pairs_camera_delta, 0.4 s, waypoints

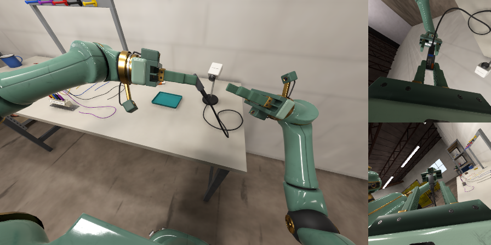R 134 -83 313, -93 -30 -22, -9 -41 91, 50. L 15 -104 295, 98 12 14, -9 -39 92, 19. Camera 1260, 0 -68 -74

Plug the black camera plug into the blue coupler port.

R: position x=+8 y=+0 z=+1 rotation rx=+0.0 ry=+0.3 rz=+0.4 | L: position x=+0 y=+4 z=+2 rotation rx=+3.5 ry=+0.6 rz=+2.9 grip=-19
